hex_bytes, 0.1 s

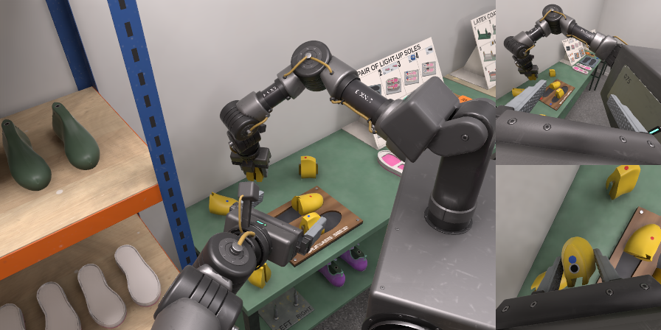R -48 893 1079, 10 93 36, 96 1 -27, 53. L 25 544 546, 47 33 82, 85 9 -53, 110. Base. Camera 1019, -5 62 78, 100 8 0

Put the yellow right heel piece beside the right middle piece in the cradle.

7CD8347E8857800727A22800800800800800800000800800800
